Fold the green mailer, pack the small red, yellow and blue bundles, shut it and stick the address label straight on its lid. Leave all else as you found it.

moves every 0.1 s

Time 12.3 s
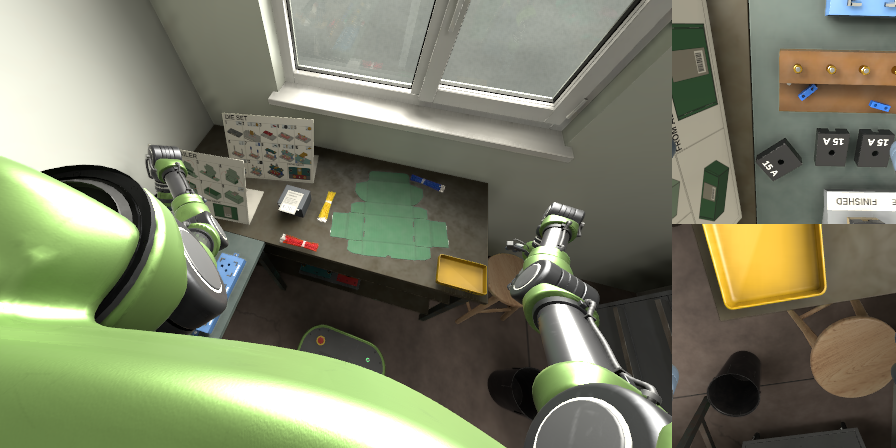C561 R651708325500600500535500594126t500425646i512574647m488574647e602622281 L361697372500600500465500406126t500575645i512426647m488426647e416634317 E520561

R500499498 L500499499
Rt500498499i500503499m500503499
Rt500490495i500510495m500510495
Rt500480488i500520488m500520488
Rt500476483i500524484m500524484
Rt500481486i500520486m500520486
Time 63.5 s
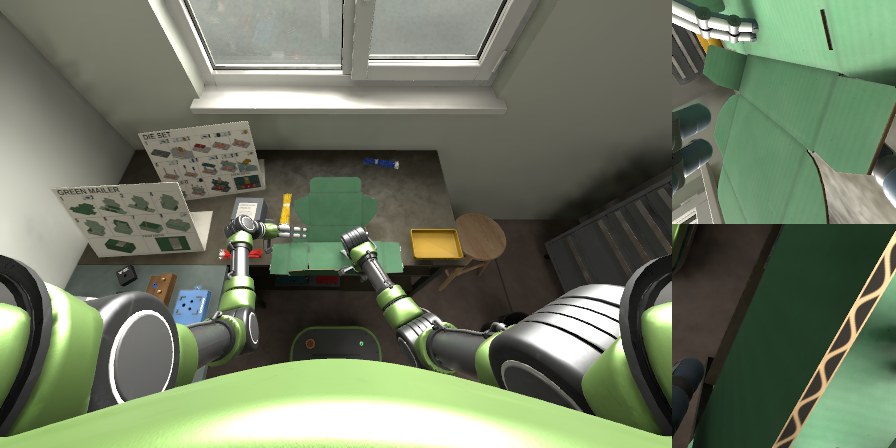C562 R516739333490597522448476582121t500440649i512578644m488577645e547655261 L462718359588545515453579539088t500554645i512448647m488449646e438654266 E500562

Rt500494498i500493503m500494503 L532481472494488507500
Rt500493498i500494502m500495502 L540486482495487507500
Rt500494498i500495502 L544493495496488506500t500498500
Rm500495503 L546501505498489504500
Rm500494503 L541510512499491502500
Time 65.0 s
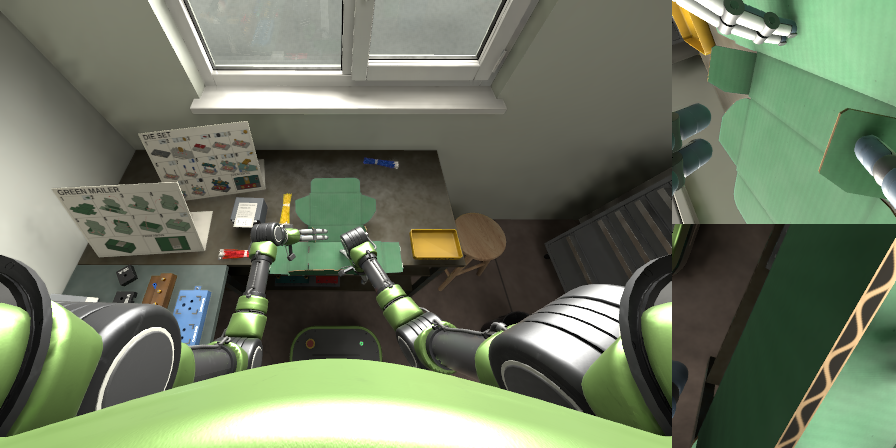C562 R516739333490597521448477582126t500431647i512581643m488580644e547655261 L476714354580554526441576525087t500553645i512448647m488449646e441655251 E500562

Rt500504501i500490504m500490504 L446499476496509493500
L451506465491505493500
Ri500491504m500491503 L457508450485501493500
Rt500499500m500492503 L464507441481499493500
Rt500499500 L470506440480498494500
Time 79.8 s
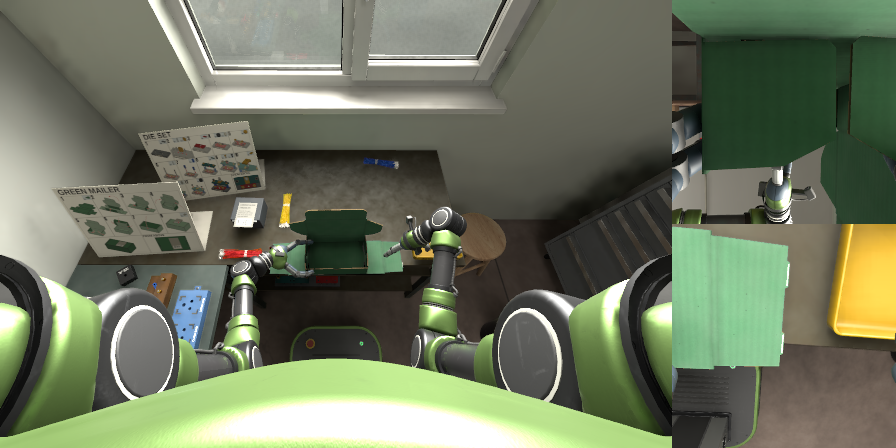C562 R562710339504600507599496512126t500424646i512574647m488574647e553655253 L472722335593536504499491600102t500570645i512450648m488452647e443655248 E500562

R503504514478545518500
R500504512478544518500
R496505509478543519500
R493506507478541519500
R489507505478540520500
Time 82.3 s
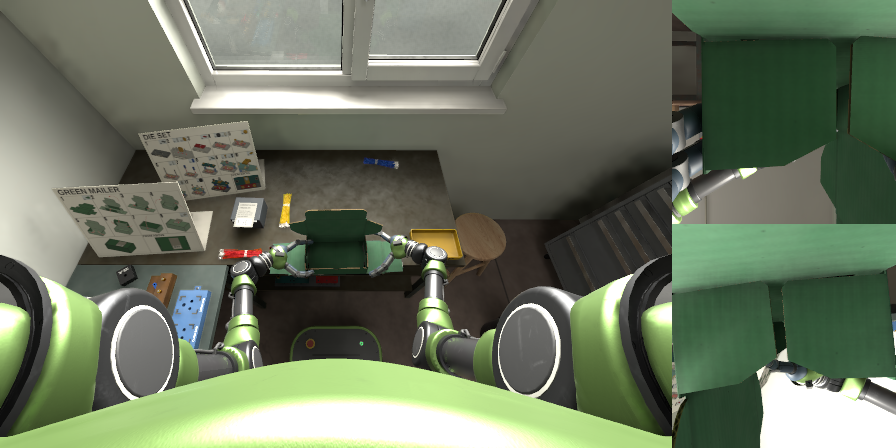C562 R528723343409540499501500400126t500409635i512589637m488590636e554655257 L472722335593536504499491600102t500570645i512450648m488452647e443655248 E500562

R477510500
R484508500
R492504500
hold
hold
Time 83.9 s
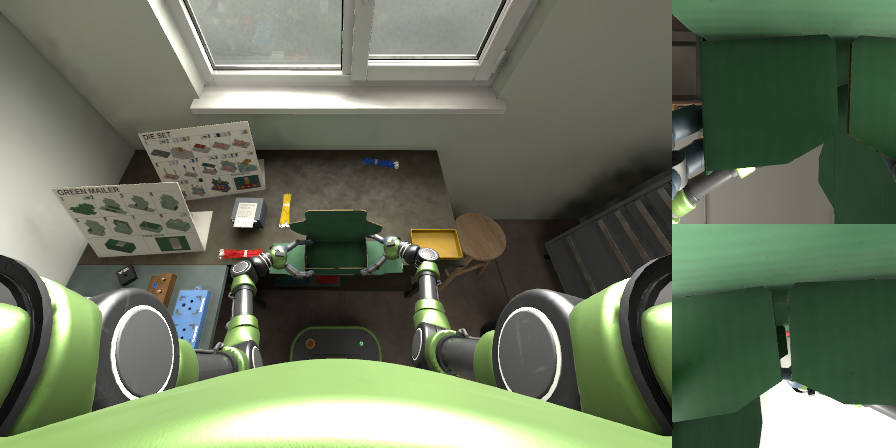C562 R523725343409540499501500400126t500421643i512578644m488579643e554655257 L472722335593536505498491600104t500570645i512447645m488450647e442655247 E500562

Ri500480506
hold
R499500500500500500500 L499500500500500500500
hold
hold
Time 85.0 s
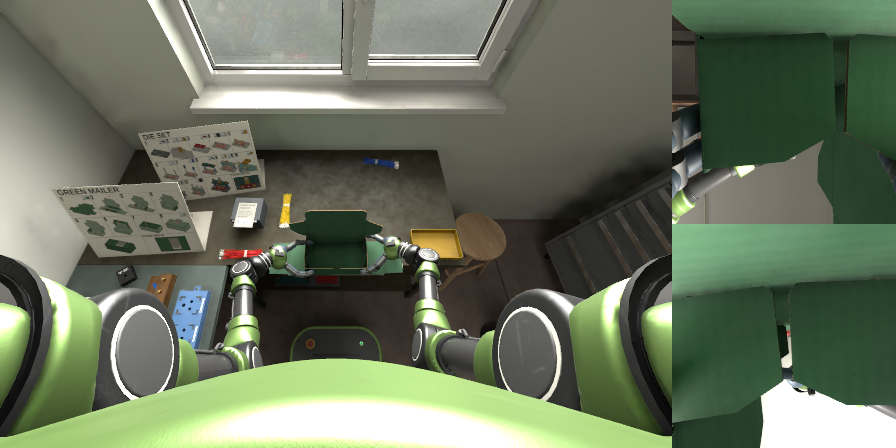C562 R523725342408540500501500400126t500423643i512578643m488579643e554655256 L472722335593536505498492600101t500568646i512449647m488450647e443655247 E500562

L502510497i500503500
Li500502499
Li500501498
R498502500t500526508i500477507 Li500500498
R498503500 Li500498498
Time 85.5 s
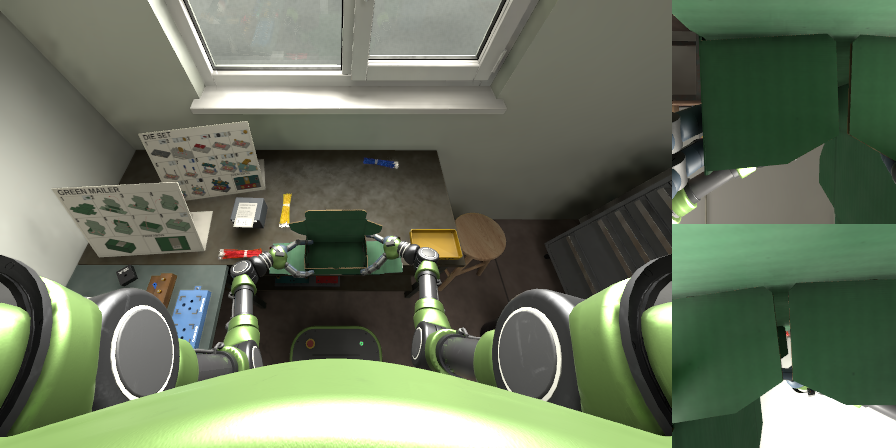C562 R523725343409540499501500400126t500422643i512578644m488579643e554655257 L472722335593536505499491600102t500569645i512450646m488450647e442655248 E500562

Li500498499
Li500498501
Li500499502
Li500501502
hold
Rt500526508i500476507m500482506 Li500501500
R499500501500500500500 L499501501500500500500
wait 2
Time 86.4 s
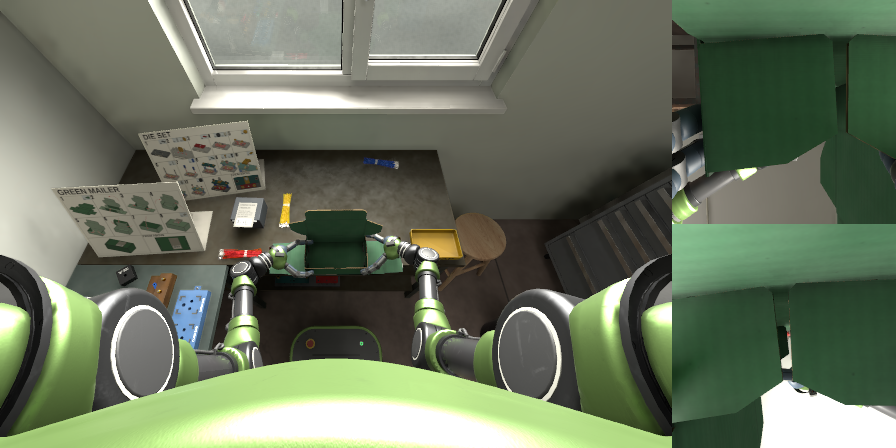C562 R523725343409540500500500400126t500422643i512578644m488579643e554655256 L472722335593537506499488599101t500568646i512449647m488450647e443655247 E500562

Rt500525507i500475507
Li500502500
Rt500521506i500479506m500486505
R499502498t500513505i500485505m500492504 L502505498495501499500i500503500
R498503497500498499500t500506503i500491504m500498502 L503508497492501499500i500504501
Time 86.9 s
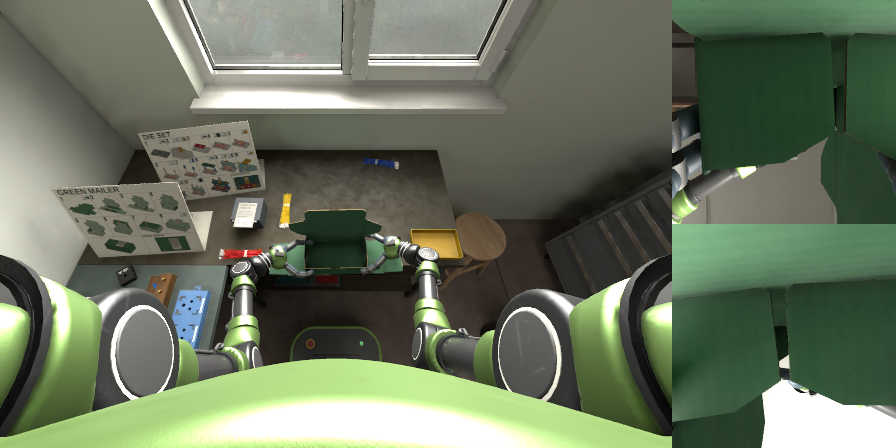C562 R523725343408540500501500400126t500422643i512577644m488578643e554655256 L472722335593536505499490599100t500567646i512449646m488450647e443655247 E500562

R498503497t500503502i500495502m500501500 L503509496492501499500
R497503497t500508503i500492503m500497501
Rt500517506i500487504m500491503
Rt500527509i500480506m500485506 Li500499499
Rt500527508i500479506m500486505 Li500497499
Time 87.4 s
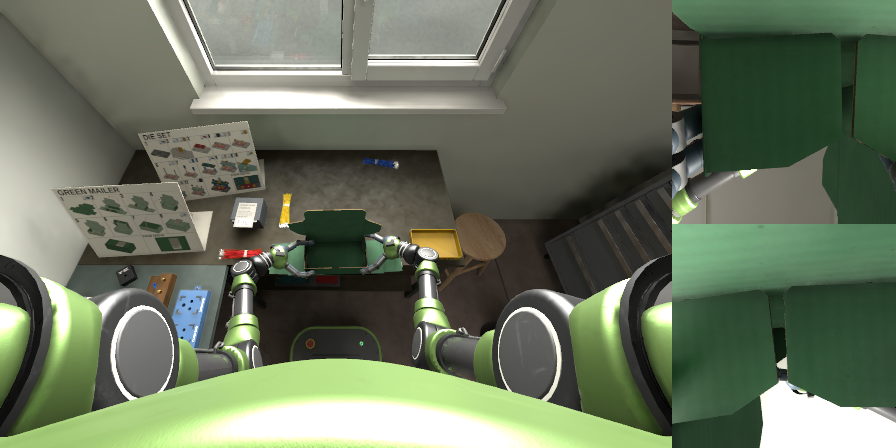C562 R523726343409541499501500400126t500421642i512576644m488576644e553655257 L472723335593536503499492600100t500568646i512451647m488450647e442655248 E500562

Rt500532510i500474508m500482507 Li500496498
Rt500525509i500479507m500487506 L500506498t500499500i500483500m500484500
Rt500517507i500485506m500493504 L500502498t500502500i500485501m500483500
R497503498t500516506i500485505m500494503 L495497498t500502500i500486500m500484499
Rt500526508i500477506m500485505 L484491499t500502500m500493499
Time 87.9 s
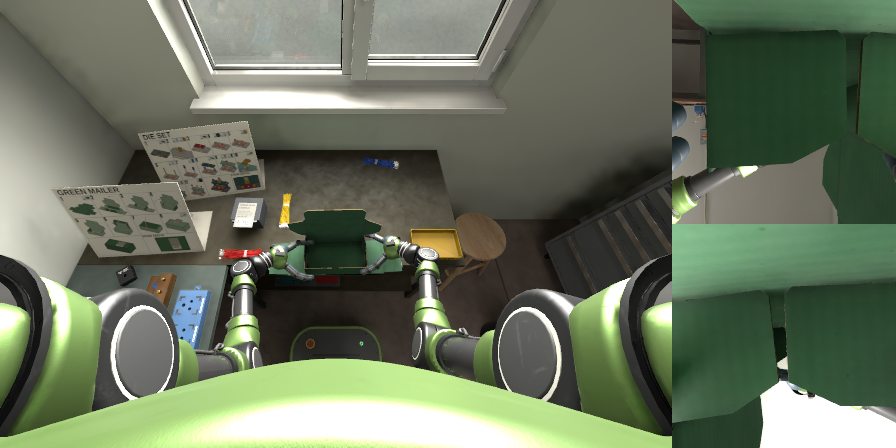C562 R523725343409541499501500400126t500421643i512576645m488578644e554655257 L472722334593536503500494600120t500570645i512433647m488433647e442655247 E500562

Rt500531509i500473507m500481506 L473485500
Rt500531509i500473507m500481506 L466480500
Ri500473507 L470481499i500499500
Ri500472507 L482488499
Lt500499500
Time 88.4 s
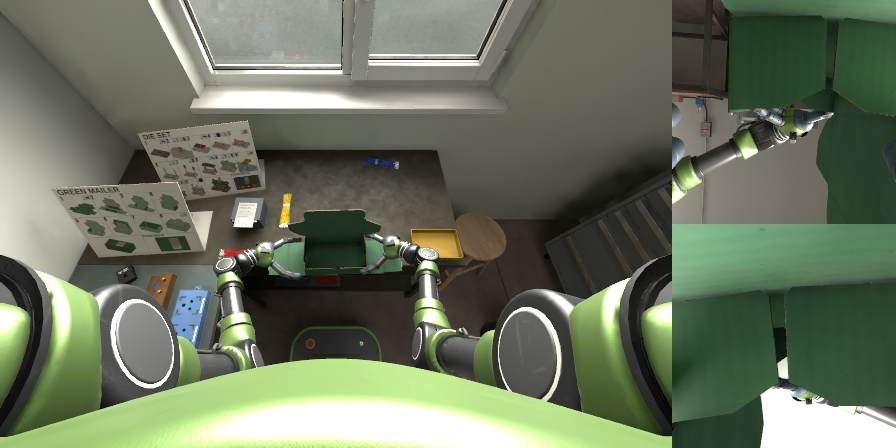C562 R523725342409541499502500400126t500421643i512576645m488576644e554655256 L461715334593536502499497600122t500571645i512431646m488432647e443655247 E500562

hold
hold
L504496496508511508500t500496500i500504500m500504500
L509492494517523516500t500488500i500512500m500512500
L514489493524532521500t500488500i500512500m500512500
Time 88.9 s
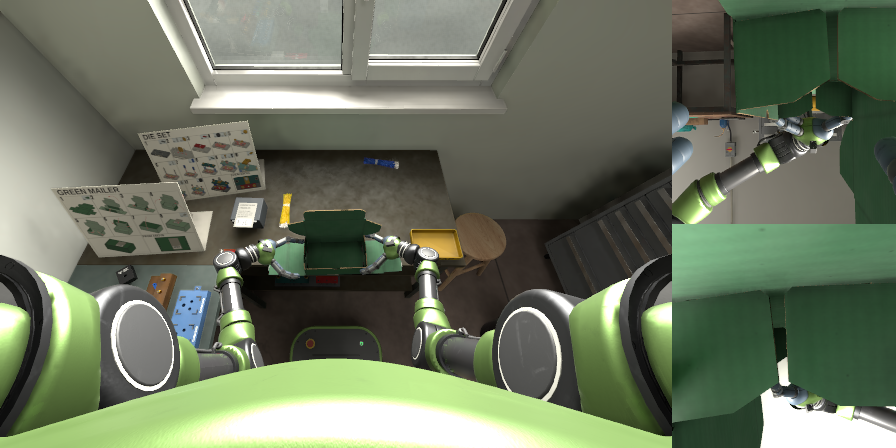C562 R523726342409541499502500400126t500421643i512576645m488576644e554655257 L463714332588546492516486598106t500562646i512438647m488439647e443655247 E500562

L518489493527535522500t500488500i500512500m500512500
Ri500471507m500484505 L522489494528537522500t500488500i500512500m500512500
L525489496529537521500t500488500i500512500m500512500
L528489498530538520500t500488500i500512500m500512500
L530490499530539519500t500488500i500512500m500512500
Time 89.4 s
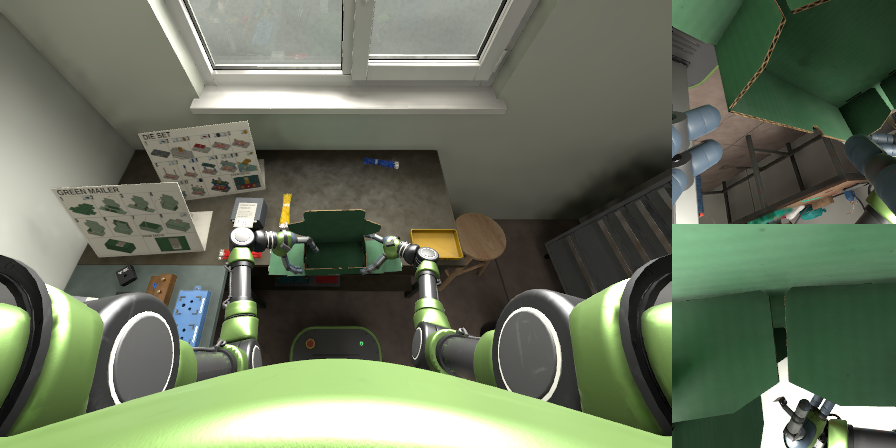C562 R523726342409541499502500400126t500421643i512576645m488576644e554655256 L472710330558579478571465561071t500544646i512456647m488456647e442655248 E500562

L531490500530540518500t500488500i500512500m500512500
L531490501530541517500t500488500i500512500m500512500
L531491503531542515500t500488500i500512500m500512500
Rt500529508m500486505 L531491504531543514500t500489500i500512500m500512500
L531492504531543514500t500496499i500503499m500503499
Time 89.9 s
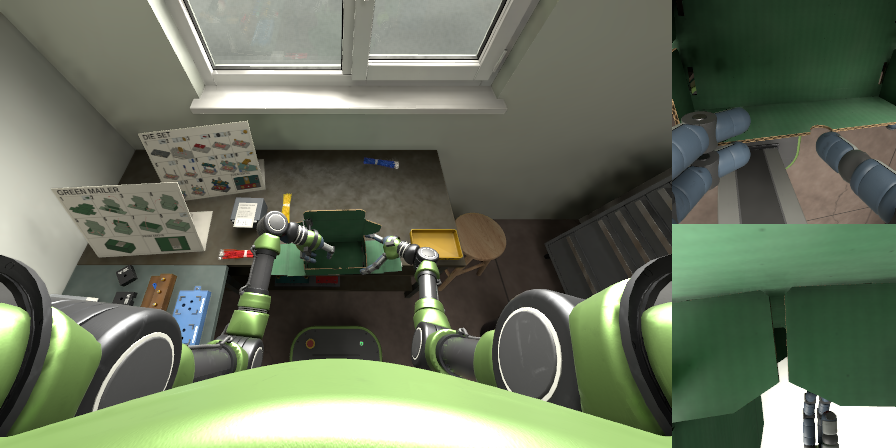C562 R523726342409541499502500400126t500421643i512576645m488576644e554655256 L484707331528596491596472498039t500528646i512471647m488472647e442655251 E500562

L531492504531544513500t500487496i500509498m500510498
L530492504530546513500t500498500i500501500m500502500
Rt500530509i500470508m500485506 L529492505530547512500t500490497i500508498m500508498
L528493505529548512500t500503502i500501501m500499501
L527493505529549511500t500496499i500504499m500504499
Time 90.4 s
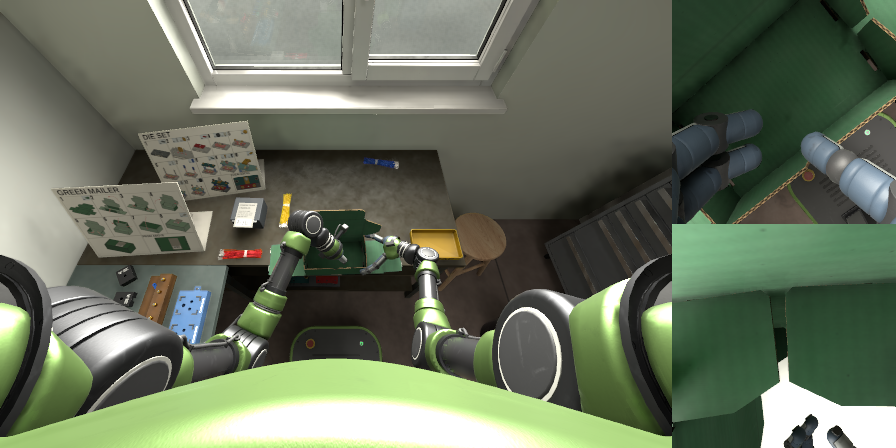C562 R523726342409541499502500400126t500422643i512576645m488577644e554655256 L497704335513595527567512426024t500520644i512479645m488479646e443655254 E500562

L526494506528550511500t500505502i500498501m500497501
L525494507528551511500m500498501
L525494508527551511500i500498501
L524495510527552511500
Ri500469507 L524497513526552511500
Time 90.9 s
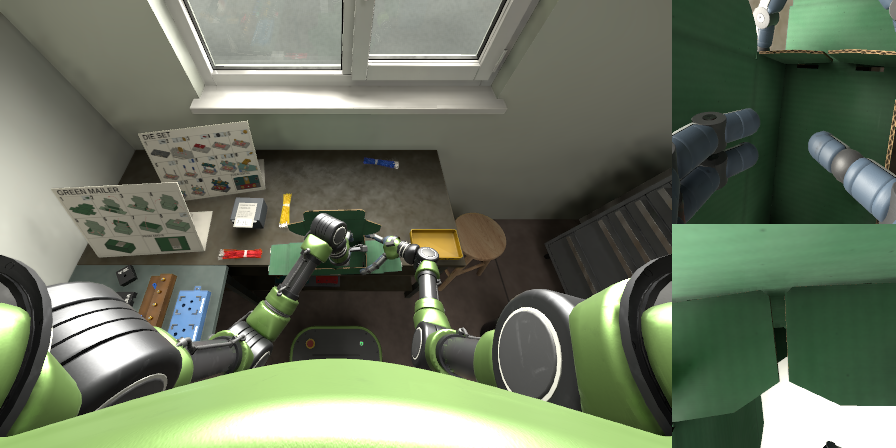C562 R523726342409541499502500400126t500421643i512576645m488577644e554655256 L509701339529582549496553415029t500524645i512477646m488477647e445655256 E500562

L522498516526551511500
L519500522523545510500
L515500528518537509500
L509501536511524506500
L503501541
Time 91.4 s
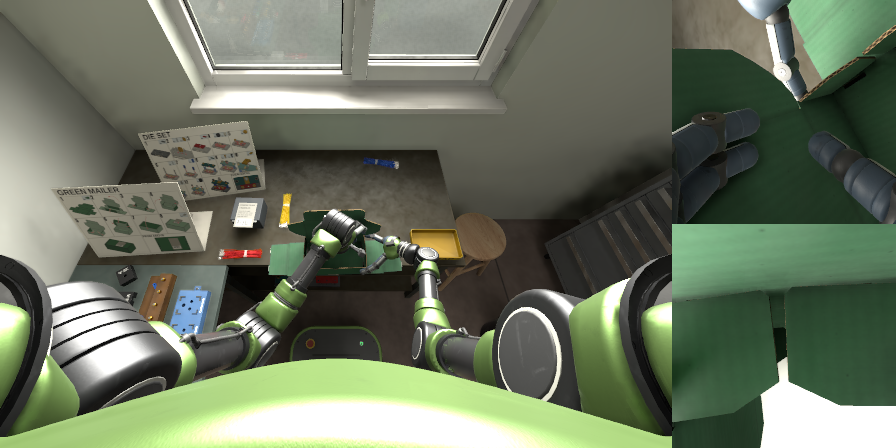C562 R523726342409541498502500400126t500421643i512576645m488577644e554655257 L516701351547573549448568448029t500524645i512477646m488477647e449654261 E500562

L500504540
L499505535501500500500
Ri500468507m500486505 L498505523
L499501509m500496501
L499497487m500495501
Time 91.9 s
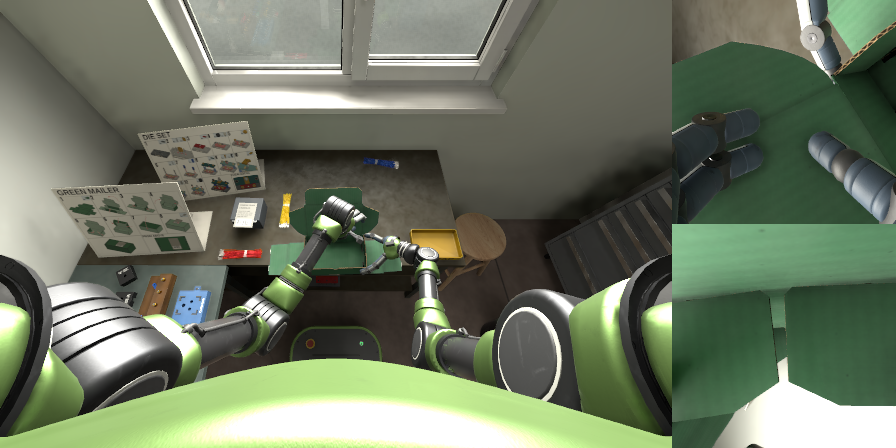C562 R523726342409541498502500400126t500421643i512576645m488577644e554655256 L516703362548573549447569450028t500524645i512477646m488480646e453652270 E500562

L501493469m500494502
L509494461
L519497465m500496501
L531500477m500499500
L538502489m500501499
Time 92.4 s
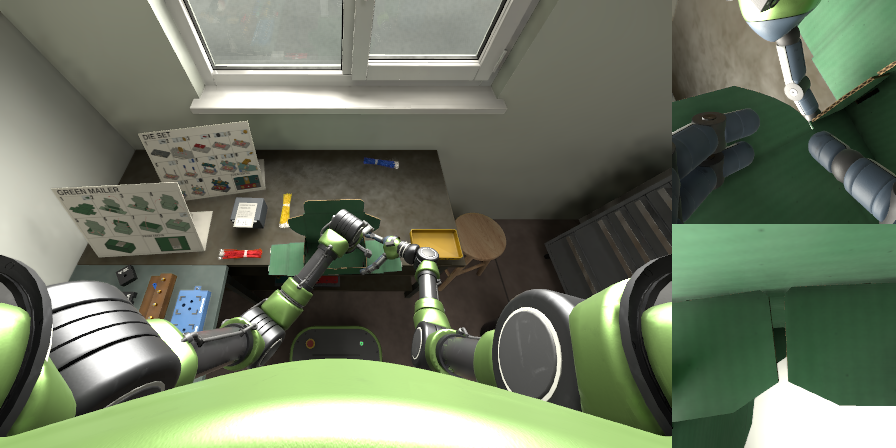C562 R523726342409541498502500400126t500421643i512575645m488577644e554655257 L523701349547573550447569450031t500524645i512477646m488475647e451654263 E500562

L535503503m500502499
L526502513
L515502517m500501500
L505501513
L493500492500501498500
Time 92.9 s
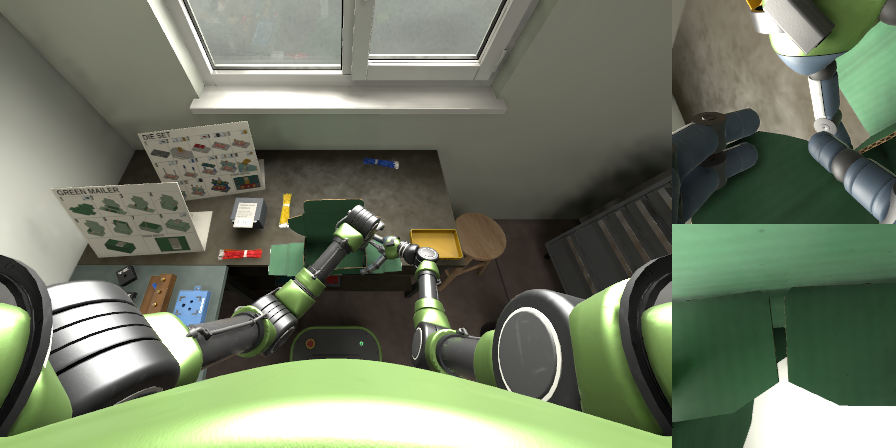C562 R523726342409541498502500400126t500421643i512575645m488577644e554655256 L532703354548573549447569450030t500524645i512477646m488477646e458652270 E500562

L481498469500502496500
L462497454499504493500
Ri500467507m500487504 L447497451499507490500
L435498455497509489500
L431500458496510490500
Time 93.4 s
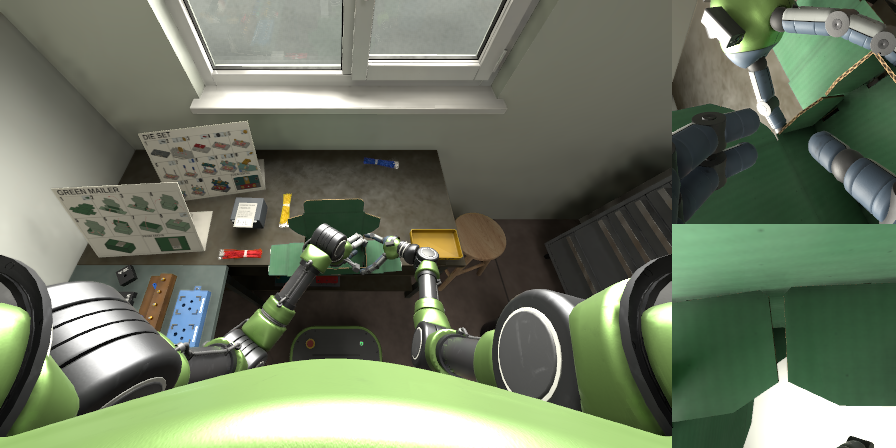C562 R523725342409541498502500400126t500421643i512575645m488576644e554655257 L516702338558568544451573452030t500524645i512477646m488477646e442655251 E500562

Rt500528508i500468507m500490504 L430504462494511491500
L429508464493512491500
Rt500526508i500470507m500492504 L429514468493513490500
L428520472494513489500
L430529476496512488500
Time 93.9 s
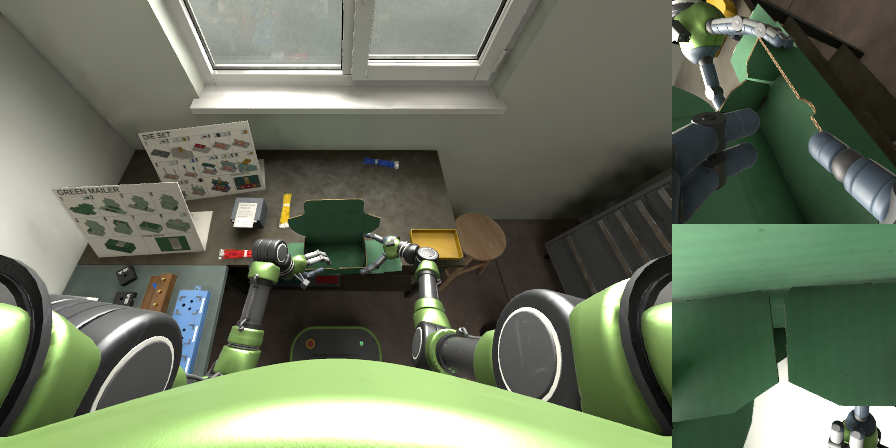C562 R523726343409541498502500400126t500421643i512576645m488578644e554655257 L483707322576560524454576454030t500524645i512477646m488477646e438653232 E500562

Rt500529508i500467507m500488504 L432536479498511487500
L439541482500508488500
L445544485503505489500
Rt500530508i500466507m500488504 L450549488506502491500
L452555489509499493500
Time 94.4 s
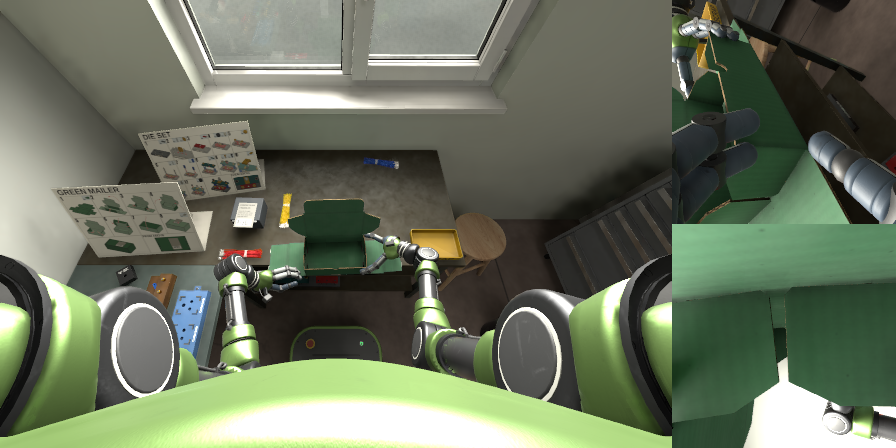C562 R523726342409541498502500400126t500421643i512576645m488576644e554655257 L460722315587546518464584460030t500524645i512477646m488477646e447654236 E500562

L455558491511495496500
L459557494513492499500
L461553500514489502500
L462546506514488504500
Ri500465508 L465535510512489506500
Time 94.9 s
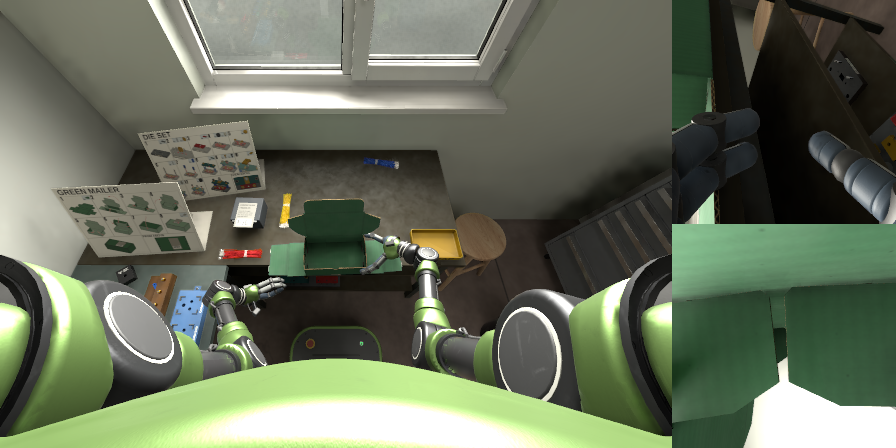C562 R523726342409541498502500400126t500422643i512576645m488576644e554655257 L441747315585537538471592475030t500524645i512477646m488477646e444655248 E500562

L471524513509490506500
L482513516
L490506519503497503500
L497502523
L499501524
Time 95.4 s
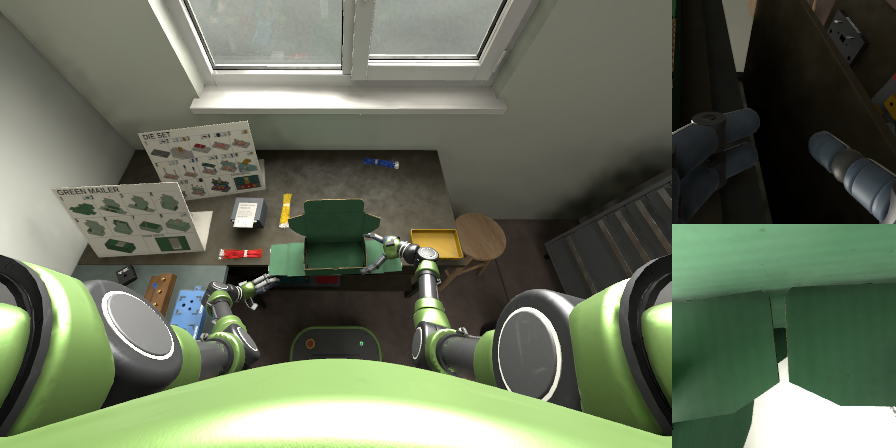C562 R523726342409541498502500400126t500422643i512576645m488576644e554655257 L434752323580538546468593479030t500524645i512477646m488477646e438655254 E500562

Ri500464507m500489504 L500500518
hold
L500499503
L500499501500499500500
hold
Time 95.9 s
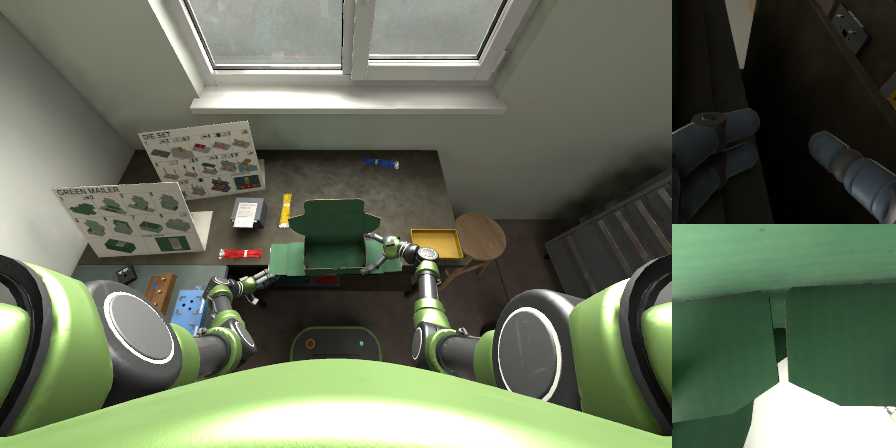C562 R523726342409541499502500400126t500422643i512575645m488576644e554655257 L434752327580538546468593479030t500524645i512477646m488477646e436655257 E500562

hold
L497484499498499502500
L495469499497499504500
L497457499496499506500i500500501
L501454500497500506500
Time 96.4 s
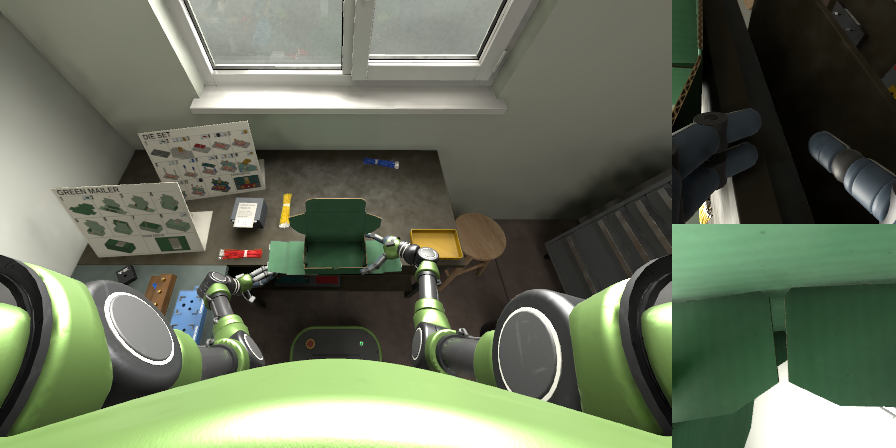C562 R523726342409541499501500400126t500421643i512575645m488576644e554655256 L433742327577544546464590476029t500524645i512478647m488477646e441655251 E500562

L506454501497503505500
L510454502497507505500i500499500
L515456505498513505500i500498500
L519459508499517505500
L524462510501521505500i500497500
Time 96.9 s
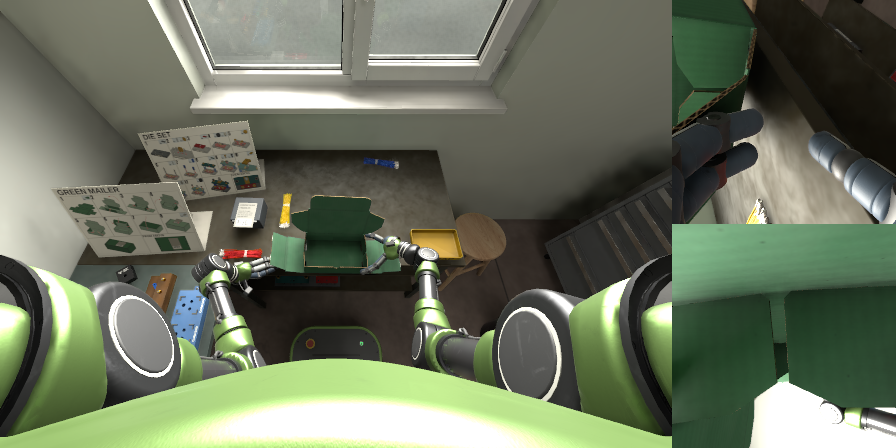C562 R523726342409540499501500400126t500420642i512575645m488578643e554655256 L439723328579552533453586480028t500524645i512479647m488477646e446655243 E500562

L528465510502522504500
L533469510503522504500i500496500
L536474510504521504500i500496500
L540479509504518504500
L541484508503515504500
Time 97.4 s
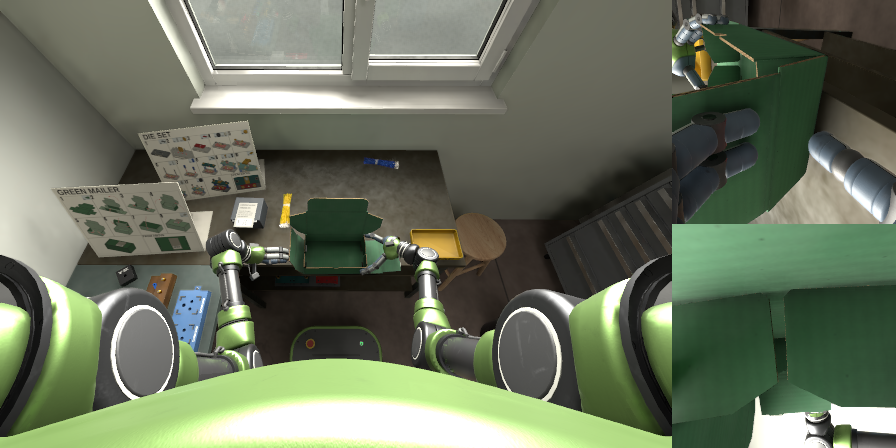C562 R523726342409541499502500400126t500421643i512575645m488577644e554655257 L452713332582556512444583498030t500524645i512477646m488477646e444655245 E500562

L539495504502509506500i500497501
L533506502501504509500
L522508499500501508500
L511505499i500498501
hold
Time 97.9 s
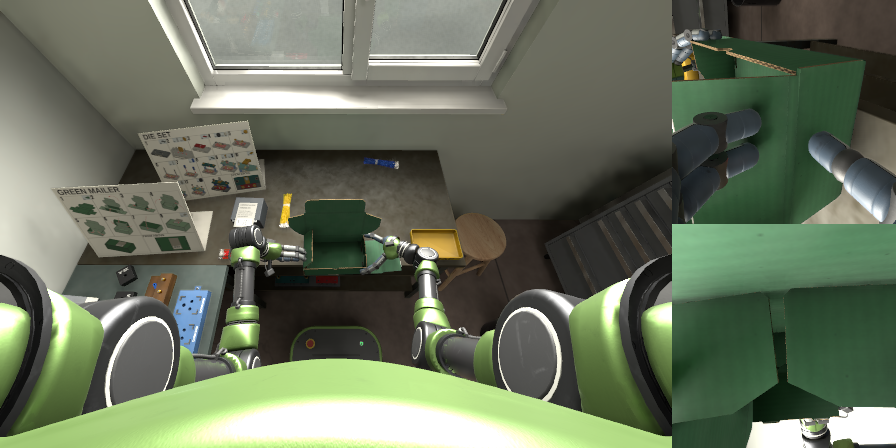C562 R523726342409541498502500400126t500421643i512575645m488576644e554655257 L464713333577564506436577504029t500524645i512478646m488478646e443655244 E500562

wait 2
R500500499 Li500495502
Rt500530509m500491504
Lm500498501
R500500499 Li500494502
R500499499
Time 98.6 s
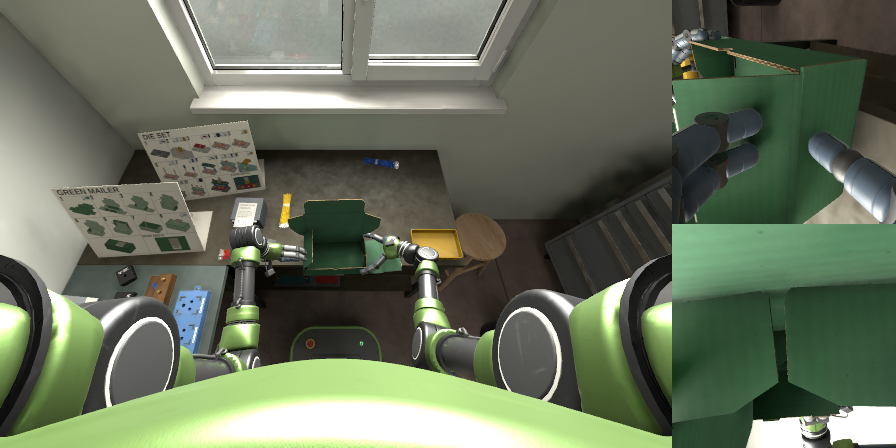C562 R523725342409541498502500400126t500421643i512575645m488577644e554655256 L464713333577564506436577504029t500524645i512478646m488477647e442655244 E500562

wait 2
Li500494501
Rt500528508i500468507
R499501499t500513505i500484505m500495502
R498502498t500499500i500500501m500501500
R497503498t500498499i500501500m500502499 L501502499500499501500
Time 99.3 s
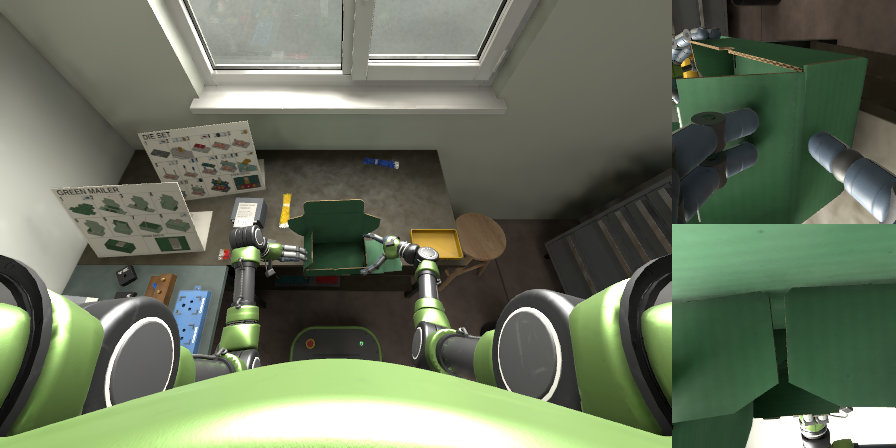C562 R523726342409541498502500400126t500419642i512578645m488579643e554655256 L464713333577564506436576504030t500524645i512476647m488477647e442655243 E500562

R497502497499499500500t500498499i500501500m500502499 L503504499500499503500m500500499
R497502498 L507508498500498506500i500496501
R497501498500498500500 L511513496500498509500
Rt500502501 L509518496500498506500
Rt500503501 L504523496500499499500i500500501m500500501
